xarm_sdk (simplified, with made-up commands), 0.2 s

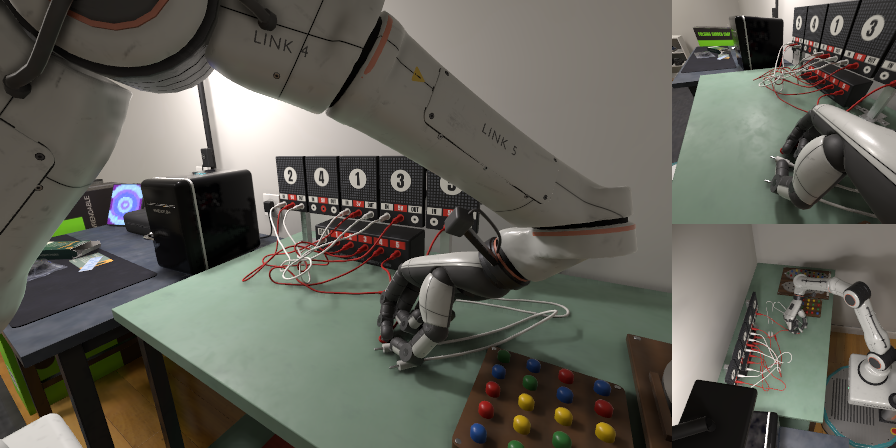R 501 -197 783, -40 33 -86, 66 75 -1, 4, tips 26 49 154, 25 87 158, 9 61 106, -14 58 93, -30 55 85. Base. Camera 131 -386 1097, 77 58 -28, 59 -81 -6
arm.set_servo_cartesian([500.6, -196.6, 783.2, -179.1, -31.1, 138.0])
arm.set_gripper_position(23)
arm.move_thumb(25.7, 49.1, 153.8)
arm.move_index(24.7, 86.8, 158.3)
arm.move_middle(9.3, 61.5, 105.8)
arm.move_ring(-13.8, 57.5, 93.4)
arm.move_little(-30.1, 55.3, 84.6)
base.move(0.0, 0.0, 0.0)

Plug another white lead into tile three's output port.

arm.set_servo_cartesian([498.9, -195.7, 778.9, -180.0, -31.5, 138.4])
arm.set_gripper_position(38)
arm.move_thumb(21.7, 47.0, 155.8)
arm.move_index(23.6, 87.9, 158.9)
arm.move_middle(9.2, 61.4, 105.9)
arm.move_ring(-13.9, 57.5, 93.5)
arm.move_little(-30.4, 55.2, 85.0)
base.move(-0.1, 0.0, 0.0)
